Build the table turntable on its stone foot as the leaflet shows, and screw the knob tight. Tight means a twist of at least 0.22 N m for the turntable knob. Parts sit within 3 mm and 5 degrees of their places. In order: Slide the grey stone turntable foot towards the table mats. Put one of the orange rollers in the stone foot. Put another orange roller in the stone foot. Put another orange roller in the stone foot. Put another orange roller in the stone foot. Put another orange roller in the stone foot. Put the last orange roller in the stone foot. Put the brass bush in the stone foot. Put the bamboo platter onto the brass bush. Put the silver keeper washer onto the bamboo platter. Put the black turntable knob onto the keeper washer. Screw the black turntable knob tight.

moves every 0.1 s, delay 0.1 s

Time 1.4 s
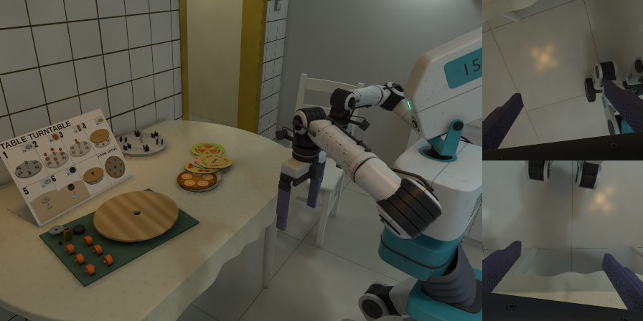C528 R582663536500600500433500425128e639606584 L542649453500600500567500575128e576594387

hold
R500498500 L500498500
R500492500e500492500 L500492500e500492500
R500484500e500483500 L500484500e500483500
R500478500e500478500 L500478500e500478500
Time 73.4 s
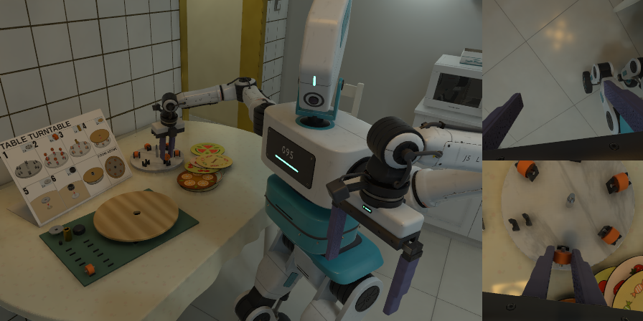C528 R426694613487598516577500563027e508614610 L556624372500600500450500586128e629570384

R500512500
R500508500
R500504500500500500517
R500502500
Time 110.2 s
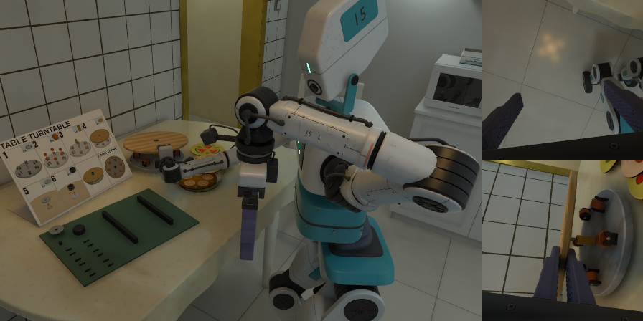C528 R422681605466512593505599489011e514661569 L508624401500600500507500600128e576570370

R500509499
R500509500
R501508500
R501506500
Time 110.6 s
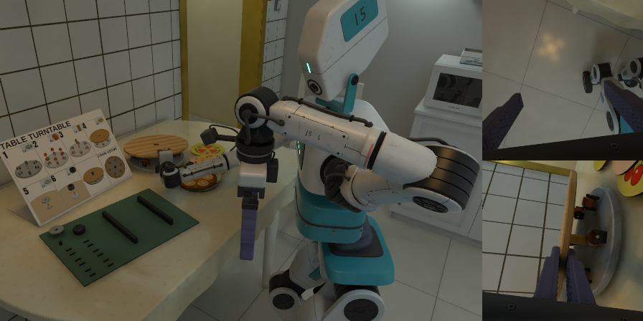C528 R422685605466511593505599489011e514661566 L508624401500600500507500600128e576570370

R500504499
R500502500
hold
hold
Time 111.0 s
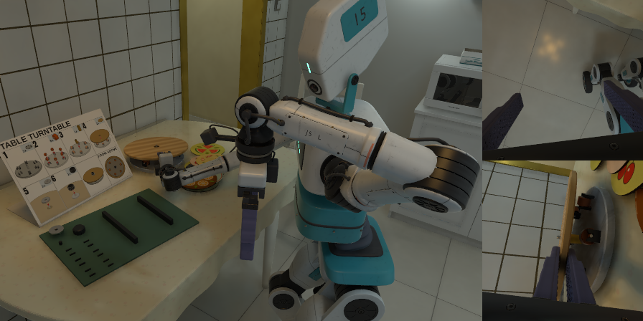C528 R422688605466511593504599490011e514661565 L508624401500600500507500600128e576570370

R501499500500500500540
R501499500500500500540
R501500500500500500540
R500500500501500500540
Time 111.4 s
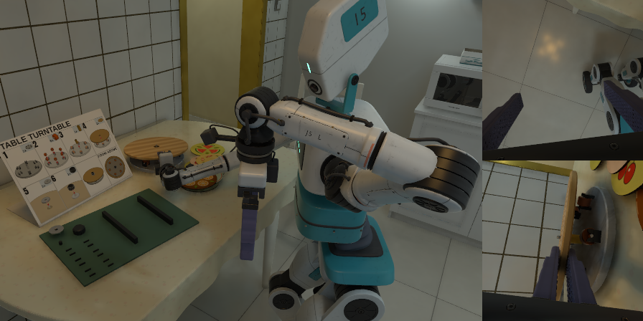C528 R422687605466512593504599489023e514661565 L508624401500600500507500600128e576570370

R500500500501501500540
hold
hold
hold
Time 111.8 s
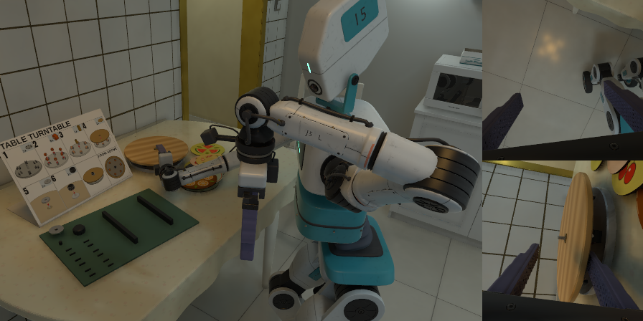C528 R422687605467511594504599490074e513661564 L508624401500600500507500600128e576570370

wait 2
R502500496
R504500490
R506500484
R508500478
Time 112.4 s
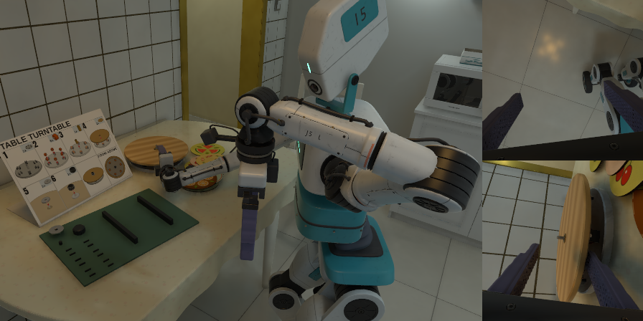C528 R423687603466511594504599490074e514661564 L508624401500600500507500600128e576570370

R508500476
R507500480500500500500
R505500487
hold
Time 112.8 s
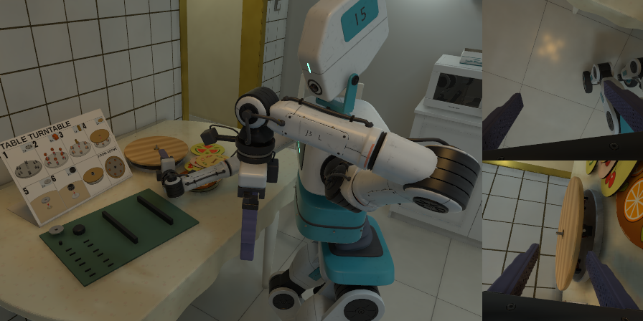C528 R426687593466511593504599490074e515664561 L508624401500600500507500600128e576570370

R501500498
hold
hold
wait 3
R500502501
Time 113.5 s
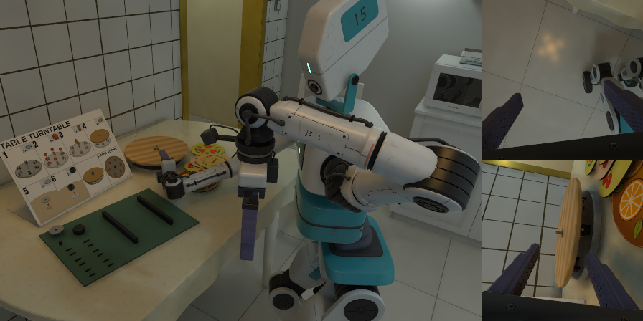C528 R427687592466511594504599490074e516664560 L508624401500600500507500600128e576570370

R500502502
hold
hold
hold
R500496500
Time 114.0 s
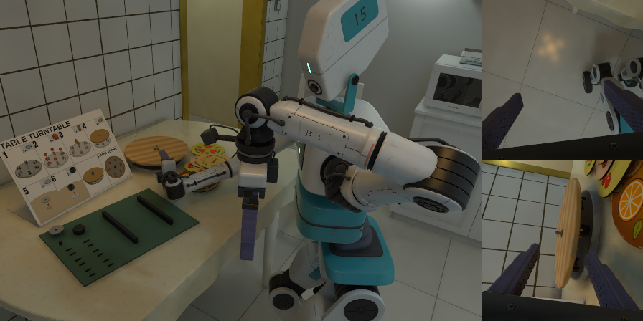C528 R427688592466511594504599490074e516664560 L508624401500600500507500600128e576570370

R500490500
R499478500499499499500e499496515
R498469501498497498485
R496473504493491495500
